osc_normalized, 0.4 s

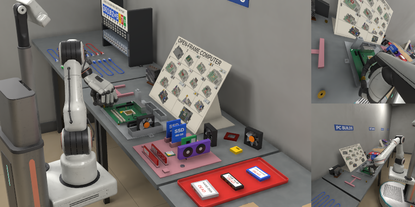R 389 381 821, 0 0 -100, 61 -79 0, 0, tips 19 50 155, 30 79 157, 9 62 102, -14 58 91, -30 57 81. Base. Camera -632 -1629 1888, 50 76 -42, 83 -55 0

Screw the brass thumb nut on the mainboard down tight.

[0.000, 0.000, 0.000, 0.000, 0.000, 0.000, 0.98, -0.002, -0.079, 0.026, -0.020, 0.079, 0.029, 0.000, 0.000, 0.000, 0.000, 0.000, 0.000, 0.000, 0.000, 0.000, 0.000, 0.000, 0.000]
